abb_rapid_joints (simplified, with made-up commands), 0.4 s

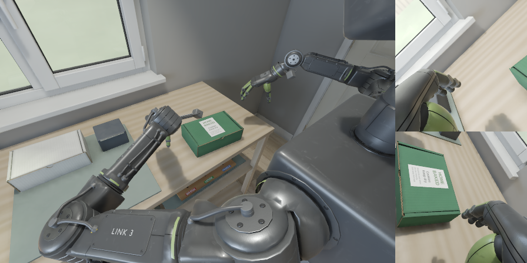R joints 56 78 -53 107 96 -61 -19, 451 -335 958, -1 0 -100, 74 68 0, 96, tips 15 -13 123, 21 106 124, 4 106 125, -12 107 122, -28 103 103. L joints 61 44 -65 120 33 -75 57, 513 119 948, 21 -5 -98, -95 22 -22, 96, tips 15 12 123, 21 -106 124, 4 -106 125, -12 -107 122, -28 -104 102. Torso joints 404. Base. Camera 30 326 1425, 58 -45 -68, -59 -80 2
T_ROB_R: MoveAbsJ [56.0,78.2,-52.7,106.7,96.4,-60.6,-18.8], v10, fine, tool0;
T_ROB_R: g_MoveTo 96.0;
T_ROB_R: Set_thumb [15.0,-12.8,122.6];
T_ROB_R: Set_index [21.0,106.1,123.9];
T_ROB_R: Set_middle [3.7,106.1,124.9];
T_ROB_R: Set_ring [-12.4,107.0,121.6];
T_ROB_R: Set_little [-27.5,103.5,102.7];
T_ROB_L: MoveAbsJ [60.8,44.1,-64.6,120.0,32.6,-75.1,57.1], v10, fine, tool0;
T_ROB_L: g_MoveTo 96.0;
T_ROB_L: Set_thumb [14.9,12.0,123.1];
T_ROB_L: Set_index [21.2,-105.7,124.2];
T_ROB_L: Set_middle [4.3,-106.4,125.4];
T_ROB_L: Set_ring [-12.3,-107.0,121.8];
T_ROB_L: Set_little [-27.8,-104.3,102.3];
Set_torso [404.3];
Set_base [0.0,0.0,0.0];

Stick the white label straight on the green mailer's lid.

Stop;
